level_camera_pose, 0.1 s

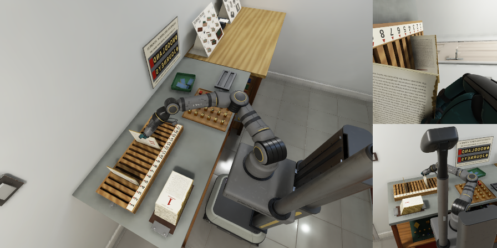R -241 735 475, -63 76 19, -41 -11 -91, 1, tips 12 31 104, 18 44 105, 4 45 105. Base. Camera 887, -3 81 59, 100 4 0
R440684369437576519459489409001t500500500i500500500m500500500 B500500500

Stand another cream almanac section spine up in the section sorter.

R439687369434572520460489409001t501507497i499495498m500498499
